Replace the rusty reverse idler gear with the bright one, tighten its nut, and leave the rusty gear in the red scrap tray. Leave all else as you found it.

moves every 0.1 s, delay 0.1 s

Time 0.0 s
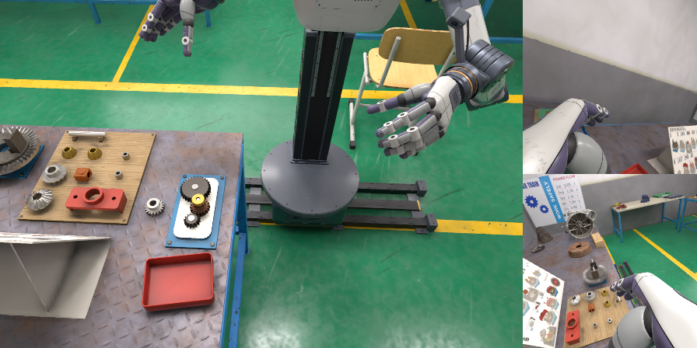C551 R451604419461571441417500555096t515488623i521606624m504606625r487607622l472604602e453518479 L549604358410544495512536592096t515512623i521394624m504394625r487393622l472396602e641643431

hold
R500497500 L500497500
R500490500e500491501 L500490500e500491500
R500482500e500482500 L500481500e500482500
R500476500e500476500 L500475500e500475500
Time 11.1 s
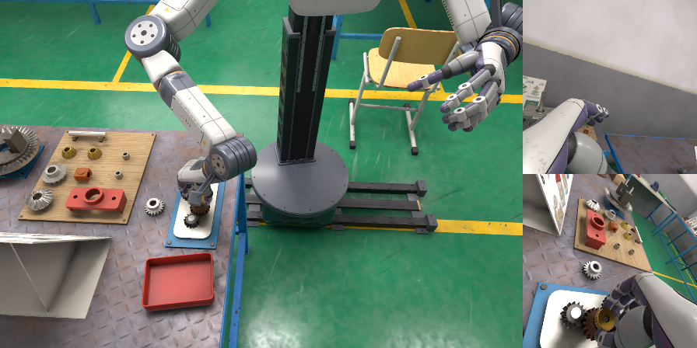C551 R463680373500600500415500552026t515526624i521568625m504565626r488562622l472568610e442610426 L567592360413544477494536593096t515512623i521394624m504394625r487393622l472396602e643632449

Rt505541480i499476491m501488495
Rt505535485i498478493m501489496r500499500l500499500
Rt505539481i497475491m500487495
R498500500500498500500t506543477i497472489m501486494
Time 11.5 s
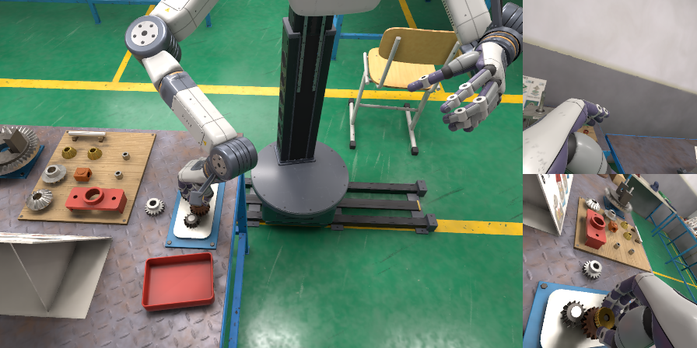C551 R463680373500600500415500552023t515529624i522568625m504565625r488561622l472563610e442610425 L567592360413544477494536593096t515512623i521394624m504394625r487393622l472396602e643632449

R499500501500489500500t507546474i498471488m501485493
R499500501500479500500t507545475
R499500501500473500500m501485494
R498500501500471500500
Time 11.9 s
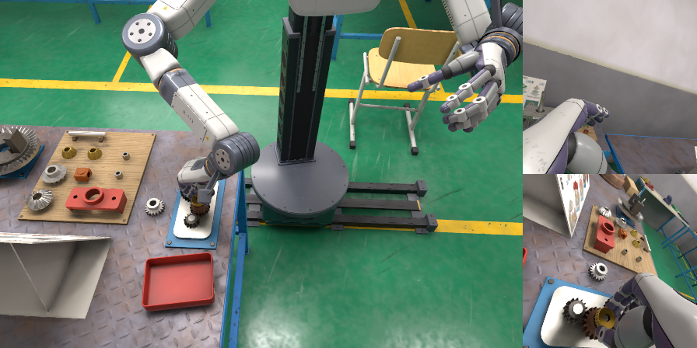C551 R463680373500600500407500536022t518529624i515568625m503564625r488560622l472562610e441610426 L567592360413544477494536593096t515512623i521394624m504394625r487393622l472396602e643632449

R498500500500471500500
R498500499500470500500t499545475i505470488m501488495e484488509
R498500498500470500500t495544476i505469488
R498499498499472499500
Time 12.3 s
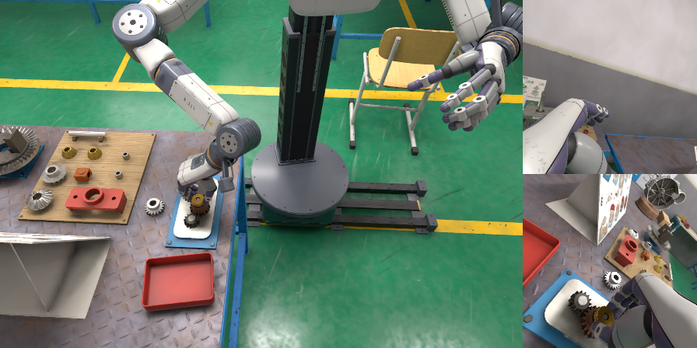C551 R463680374500600501400500498019t526531623i515568625m503560624r488560622l472562610e435607430 L567592360413544477494536593096t515512623i521394624m504394625r487393622l472396602e643632449

R498499497499481499500t490543476i503468487m502491496
hold
Rt491543476i496470488m503489495
R498500499t494543476i495471488m503486493
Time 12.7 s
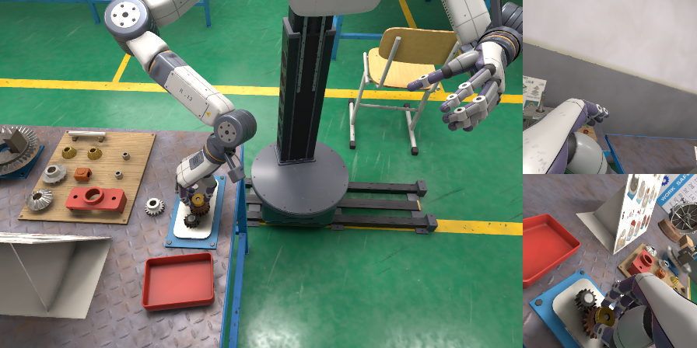C551 R463680373500600500403500476022t515530623i523568626m502566626r488560622l472562610e431604433 L567592360413544477494536593096t515512623i521394624m504394625r487393622l472396602e643632449

Rt500542477m502482492
Rt501524491i502484495m501489496
Rt504501500i505499500m499499500
R498500503501502500500t503499500i502502500m500502500r500502500l500502500
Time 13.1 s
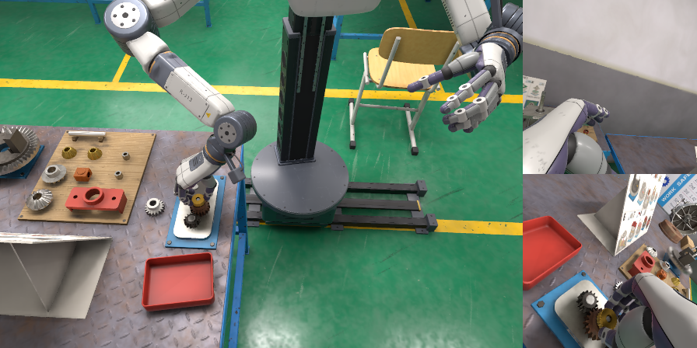C551 R463680372500600500403500476024t512529624i520568626m503567626r488560622l472562610e431604433 L567592360413544477494536593096t515512623i521394624m504394625r487393622l472396602e643632449

R499500501501504500500t502498499i502505500m500504500r500505500l500505500
R500500500500516500500t500492500i501509500m500509500r500511500l500511500
R500500499500534500500i500506500m501505500r500511500l500510500
R500500499500548500500i499500500l500507500e525514482
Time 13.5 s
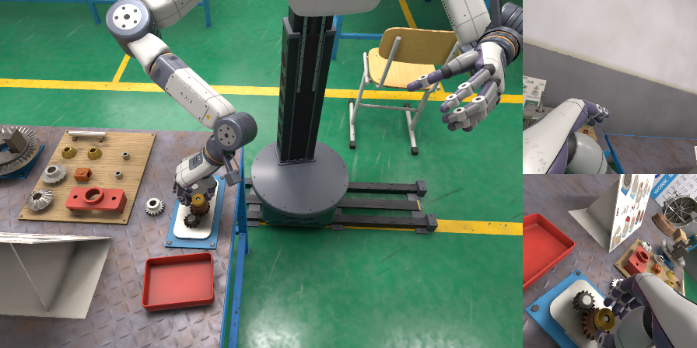C551 R462680373500600500401500490037t515522624i522575626m503573626r488568622l472571610e432605432 L567592360413544477494536593096t515512623i521394624m504394625r487393622l472396602e642632449

R501500499500554500500t500499501
R501500500500544501500t500501500m501499499
R500501501501524500500t500502500i500499500
Ri500499500
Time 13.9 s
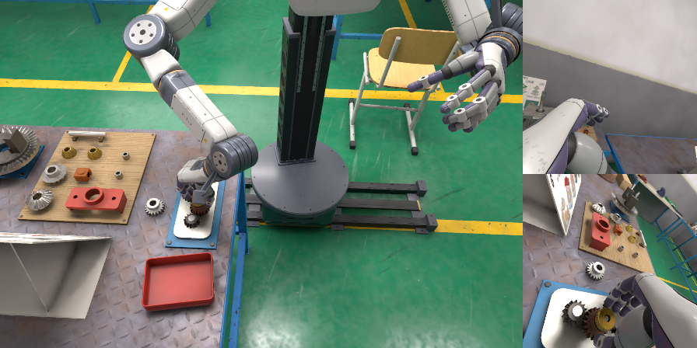C551 R463680373500600500413500550039t515520624i521574626m504573625r488573622l472575610e441610426 L567592360413544477494536593096t515512623i521394624m504394625r487393622l472396602e642632449

R499499500500500500500
hold
Rt500504500i500494500m500496500r500495500l500496500
hold
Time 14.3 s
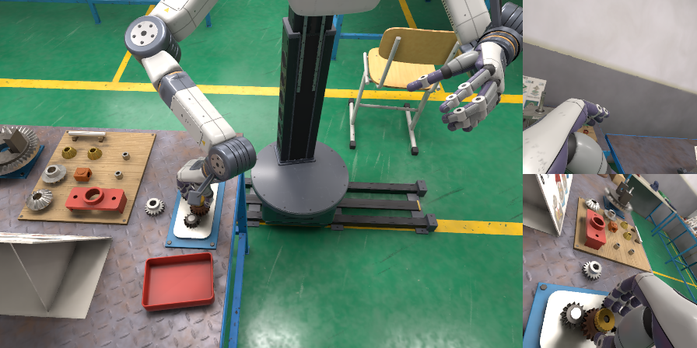C551 R462680373500600500415500552037t515521624i521573626m504573625r488573622l472575610e442611426 L567592360413544477494536593096t515512623i521394624m504394625r487393622l472396602e642632449

Rt500504500i500494499m500496500r500495500
Rt500504500i500498499m500496500r500495500l500495500
R500500500500499500500t500501500i500499500m500496500r500495500
R500500500500494500500t500499500m500496500r500495500l500494499
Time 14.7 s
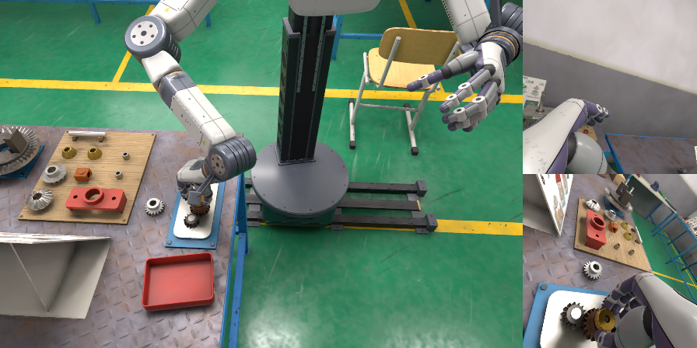C551 R462680373500600500415500552028t515525624i521568625m504567625r488566622l472569610e442611426 L567592360413544477494536593096t515512623i521394624m504394625r487393622l472396602e642632449

R500500500500486500500i499500500m500495500r500495500l500494499
R500500500500468500500t501511498i500495499m500499500r500498500l500497500e485489507
R500500499500451500500t501520495i500490497m500497498
R500500499500441500500t501518496m500497498
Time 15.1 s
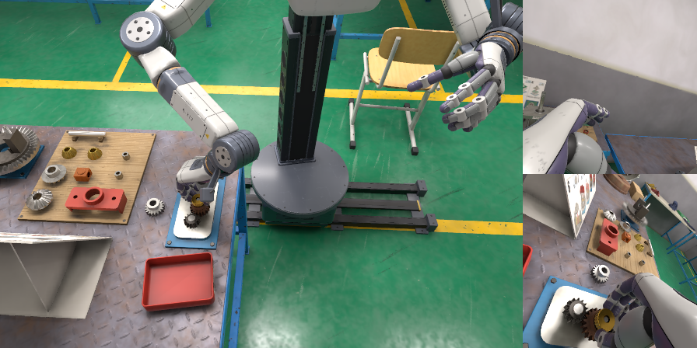C551 R463680373500600500403500526026t515526624i521568626m504565626r488561622l472563609e440609427 L567592360413544477494536593096t515512623i521394624m504394625r487393622l472396602e643632449

R499500500500439500500t502518495i499489497m500494498
R499500500500438499500t503521494i499488497m500493498e466476530
R499500500500439499500t503524492i499487496m501493497
R500500500500439499500t503526490i499485495
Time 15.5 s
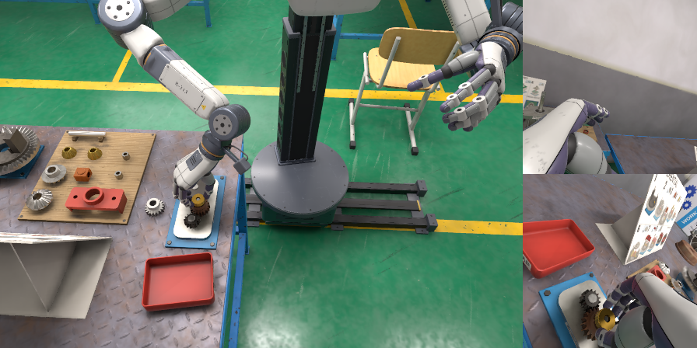C551 R462680373500600501416500446024t515527624i521567625m503564625r488562622l472563609e428602436 L567592360413544477494536593096t515512623i521394624m504394625r487393622l472396602e643632449

R500500500499439500500
R500500500499438499500t502525491
R500500500500440499500e484477524
R500500500500452499500
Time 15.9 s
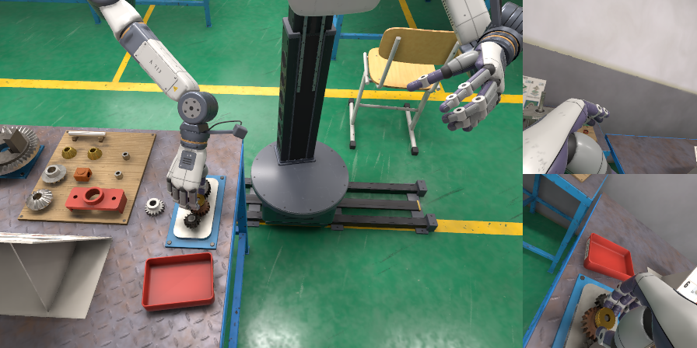C551 R462680373499600500482500402024t516528624i521568625m504565625r488562622l472563609e417592449 L567592360413544477494536593096t515512623i521394624m504394625r487393622l472396602e642632449

R501500499500465499500
R501500500500473499500
R501500500500475499500
R501500500500476499500e501491494
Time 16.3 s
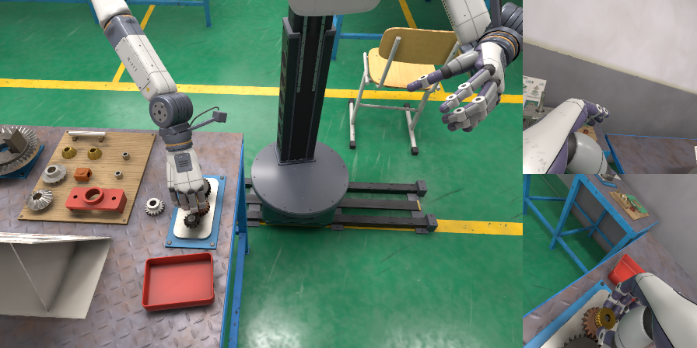C551 R462680373500600500530500404024t515528624i521568625m504566625r488562622l472563609e415587453 L567592360413544477494536593096t515512623i521394624m504394625r487393622l472396602e642632449

R501500500500477500500
R500500500500478500500
R500500500500479500500
R501500500500479500500
